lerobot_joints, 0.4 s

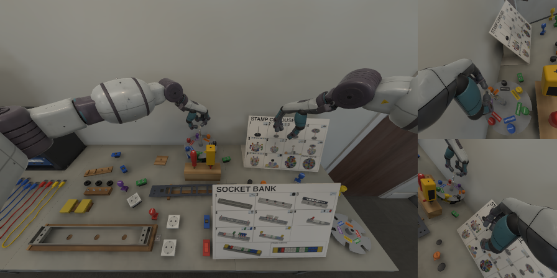R joints 135 74 -115 118 -98 50 -158, 658 -324 1084, -1 1 -100, 90 43 0, 35, tips 21 30 153, 34 86 155, 9 86 154. L joints 104 39 -87 90 87 -53 -4, 797 54 1001, -2 1 -100, -57 82 2, 5, tips 24 -40 133, 26 -77 135, 9 -55 85. Torso joints 486. Base. Head 0 42. Camera 195 1 1457, 74 0 -67, 0 -100 0
{"right_j1.pos": 135.3, "right_j2.pos": 74.0, "right_j3.pos": -114.8, "right_j4.pos": 117.5, "right_j5.pos": -97.9, "right_j6.pos": 49.9, "right_j7.pos": -158.3, "right_grip.pos": 30, "right_thumb_x.pos": 21.3, "right_thumb_y.pos": 30.0, "right_thumb_z.pos": 153.3, "right_index_x.pos": 33.9, "right_index_y.pos": 85.9, "right_index_z.pos": 154.5, "right_middle_x.pos": 8.7, "right_middle_y.pos": 85.7, "right_middle_z.pos": 154.2, "left_j1.pos": 104.3, "left_j2.pos": 38.6, "left_j3.pos": -86.7, "left_j4.pos": 90.3, "left_j5.pos": 86.9, "left_j6.pos": -52.7, "left_j7.pos": -4.4, "left_grip.pos": 5, "left_thumb_x.pos": 23.9, "left_thumb_y.pos": -39.7, "left_thumb_z.pos": 133.5, "left_index_x.pos": 26.3, "left_index_y.pos": -76.5, "left_index_z.pos": 135.3, "left_middle_x.pos": 8.8, "left_middle_y.pos": -54.6, "left_middle_z.pos": 84.7, "t1.pos": 486.2, "forward.pos": 0.0, "left.pos": 0.0, "turn_left.pos": 0.0, "pan.pos": 0.0, "tilt.pos": 42.1}

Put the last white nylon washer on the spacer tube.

{"right_j1.pos": 135.4, "right_j2.pos": 74.0, "right_j3.pos": -114.8, "right_j4.pos": 117.6, "right_j5.pos": -98.0, "right_j6.pos": 50.0, "right_j7.pos": -158.2, "right_grip.pos": 30, "right_thumb_x.pos": 21.3, "right_thumb_y.pos": 29.7, "right_thumb_z.pos": 153.3, "right_index_x.pos": 33.8, "right_index_y.pos": 86.4, "right_index_z.pos": 154.5, "right_middle_x.pos": 8.7, "right_middle_y.pos": 85.6, "right_middle_z.pos": 153.9, "left_j1.pos": 104.3, "left_j2.pos": 36.6, "left_j3.pos": -87.6, "left_j4.pos": 88.4, "left_j5.pos": 87.1, "left_j6.pos": -55.5, "left_j7.pos": -4.1, "left_grip.pos": 2, "left_thumb_x.pos": 24.0, "left_thumb_y.pos": -41.8, "left_thumb_z.pos": 132.8, "left_index_x.pos": 26.3, "left_index_y.pos": -74.1, "left_index_z.pos": 134.4, "left_middle_x.pos": 8.8, "left_middle_y.pos": -55.1, "left_middle_z.pos": 85.2, "t1.pos": 486.2, "forward.pos": 0.0, "left.pos": 0.1, "turn_left.pos": 0.0, "pan.pos": -0.1, "tilt.pos": 42.0}
